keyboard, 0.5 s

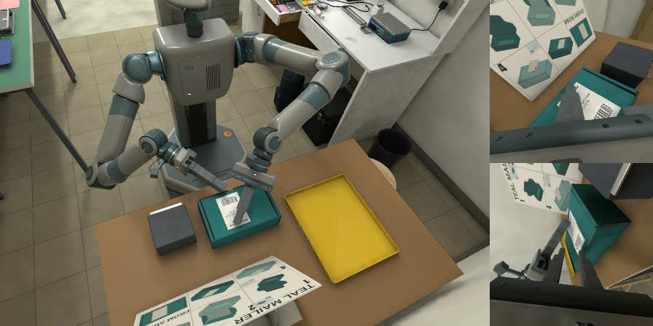R -23 795 453, 85 30 -44, -15 93 33, 31. L 33 810 350, -31 63 -71, -92 0 40, 0. Base. Camera 897, 5 82 57, 100 -7 0

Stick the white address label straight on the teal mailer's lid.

R> a82 r53 s19 k11 q7 j10 z22 L> a11 r2 w28
